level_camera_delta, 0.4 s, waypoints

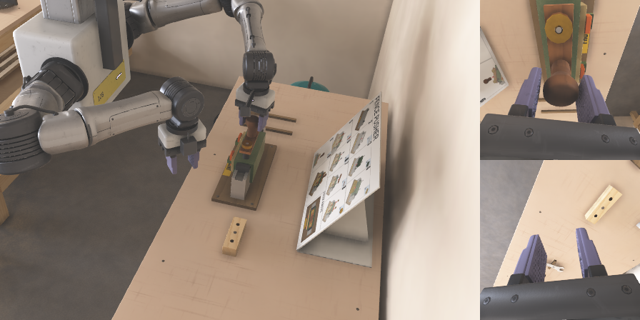R -88 742 891, 0 100 0, 89 0 45, 40. L 84 797 1150, 0 100 0, -89 0 46, 46. Base. Camera 989, 4 63 77, 100 -6 0

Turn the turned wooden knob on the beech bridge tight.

R500500500500500500500 L500500500500501500484 B500500500
